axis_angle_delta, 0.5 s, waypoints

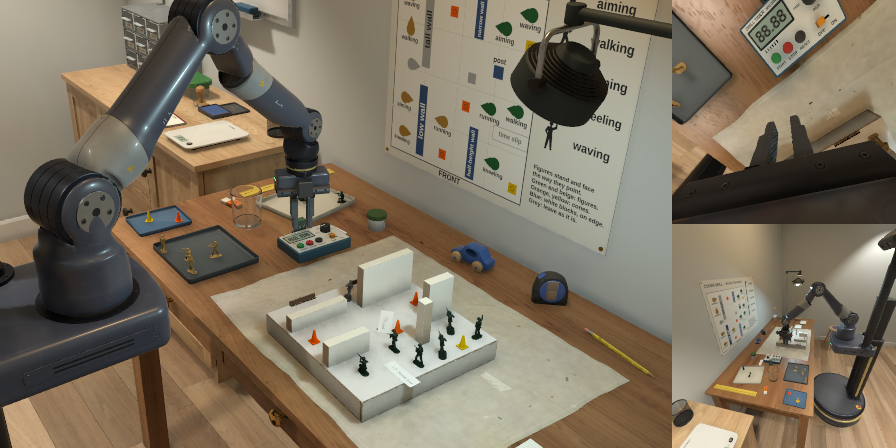R 570 120 137, 0 -1 -100, 92 -40 0, 20. Base. Camera -243 -1059 861, 54 71 -45, 80 -60 2

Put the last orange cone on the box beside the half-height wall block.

position: -3.6 14.1 0.0; rotation: 0.01 0.02 1.00 33.7; gripper: 2.2
base: 0.0 0.0 0.0
